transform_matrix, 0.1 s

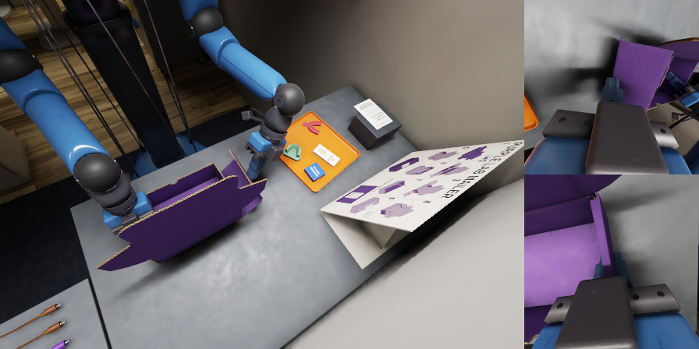R 507 -136 22, 40 0 -92, 1 -100 1, 13. L 501 180 74, 18 -48 -86, 1 -87 50, 0. Base. Camera 764 -6 678, -36 30 -88, 52 85 8
right matrix: 0.918 0.012 0.396 0.507 0.014 -1.000 -0.002 -0.136 0.396 0.008 -0.918 0.022; gripper: 0.013
left matrix: 0.983 0.013 0.184 0.501 0.103 -0.869 -0.485 0.180 0.153 0.495 -0.855 0.074; gripper: 0.000
base: 0.000 0.000 0.000

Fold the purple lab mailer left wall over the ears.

right matrix: 0.910 0.023 0.415 0.507 0.024 -1.000 0.003 -0.134 0.415 0.007 -0.910 0.018; gripper: 0.000
left matrix: 0.968 0.012 0.251 0.504 0.148 -0.834 -0.531 0.150 0.203 0.551 -0.809 0.089; gripper: 0.030
